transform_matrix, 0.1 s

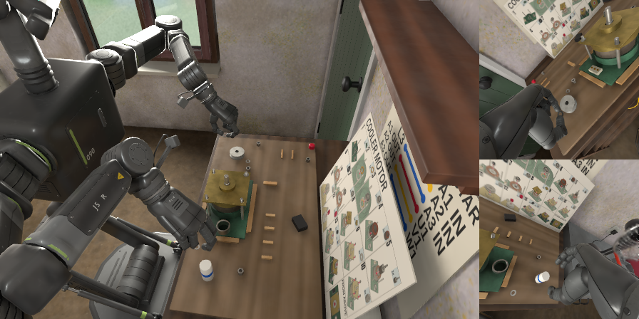R 378 -197 165, 0 -1 -100, 94 -34 0, 47, tips 15 16 124, 23 78 125, 6 78 125, -10 40 66, -21 39 60. L 360 239 76, 0 0 -100, -97 25 0, 3, tips 18 -34 106, 18 -58 108, 7 -45 62, -11 -43 56, -22 -41 51. Base. Camera 546 -530 744, -13 70 -70, 99 15 -3
right matrix: 0.338 0.941 -0.002 0.378 0.941 -0.338 -0.005 -0.197 -0.006 0.000 -1.000 0.165; gripper: 0.047; thumb: 0.015 0.016 0.124; index: 0.023 0.078 0.125; middle: 0.006 0.078 0.125; ring: -0.010 0.040 0.066; little: -0.021 0.039 0.060
left matrix: -0.252 -0.968 -0.001 0.360 -0.968 0.252 0.000 0.239 0.001 0.000 -1.000 0.076; gripper: 0.003; thumb: 0.018 -0.034 0.106; index: 0.018 -0.058 0.108; middle: 0.007 -0.045 0.062; ring: -0.011 -0.043 0.056; little: -0.022 -0.041 0.051
base: 0.000 0.000 0.000

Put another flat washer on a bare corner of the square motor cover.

right matrix: 0.338 0.941 -0.001 0.379 0.941 -0.338 -0.004 -0.197 -0.005 0.001 -1.000 0.165; index: 0.024 0.079 0.125; middle: 0.006 0.077 0.125
left matrix: -0.252 -0.968 0.000 0.370 -0.968 0.252 0.001 0.189 -0.001 0.000 -1.000 0.095; gripper: 0.000; thumb: 0.018 -0.039 0.104; index: 0.019 -0.054 0.106; middle: 0.007 -0.045 0.063; little: -0.021 -0.041 0.052
